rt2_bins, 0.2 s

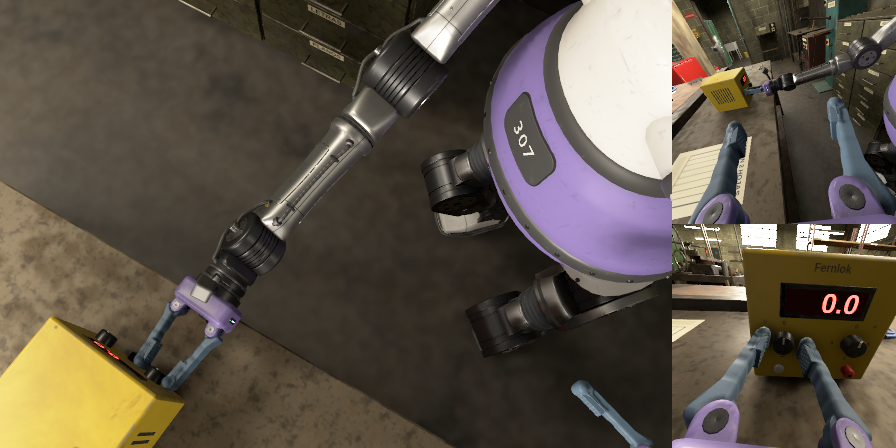R 714 152 78, 77 64 0, 63 -75 -21, 35. L 279 358 224, 63 -75 -18, -76 -65 4, 100. Camera 514 283 967, -8 -28 -96, -96 26 1

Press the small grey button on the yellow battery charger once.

0 128 128 128 128 128 128 166 128 128 128 128 128 128 0
